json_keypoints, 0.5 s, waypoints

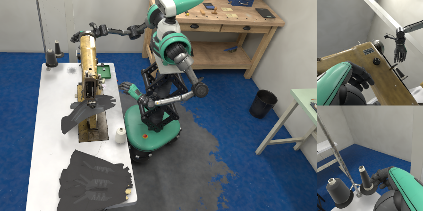R 622 -167 250, 65 41 -64, 53 -85 1, 82, tips 15 -2 125, 21 95 126, 4 95 125, -12 96 122, -28 96 106. L 326 225 167, 66 -59 -46, -34 30 -89, 35, tips 15 -22 124, 21 -72 125, 4 -72 125, -12 -73 122, -28 -75 109. Base. Camera 575 1511 1367, -26 -66 -71, -96 21 16
{"right": {"points": [544.1, -215.3, 327.5, 594.7, -123.7, 249.9, 649.0, -209.6, 250.4], "thumb": [15.0, -1.7, 124.8], "index": [20.9, 94.6, 125.6], "middle": [4.2, 95.5, 125.3], "ring": [-12.4, 95.6, 121.9], "little": [-27.6, 96.3, 106.4]}, "left": {"points": [246.7, 296.4, 221.9, 317.1, 233.9, 142.6, 335.9, 217.1, 191.6], "thumb": [15.4, -21.8, 124.4], "index": [21.2, -71.7, 125.3], "middle": [3.9, -72.0, 125.1], "ring": [-12.2, -72.5, 121.8], "little": [-27.7, -74.6, 109.1]}, "base": [0.0, 0.0, 0.000]}

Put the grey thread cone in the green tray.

{"right": {"points": [653.8, -207.6, 349.2, 704.9, -116.3, 271.5, 758.8, -202.4, 272.3], "thumb": [14.9, -2.1, 124.8], "index": [21.0, 95.3, 125.4], "middle": [4.2, 95.6, 125.2], "ring": [-12.4, 95.4, 122.0], "little": [-27.5, 96.6, 106.8]}, "left": {"points": [247.0, 296.3, 222.2, 317.4, 233.7, 142.9, 336.2, 216.9, 191.9], "thumb": [15.3, -21.8, 124.4], "index": [21.3, -72.1, 125.4], "middle": [3.8, -71.9, 124.9], "little": [-27.6, -74.7, 109.1]}, "base": [0.1, -0.4, 0.000]}
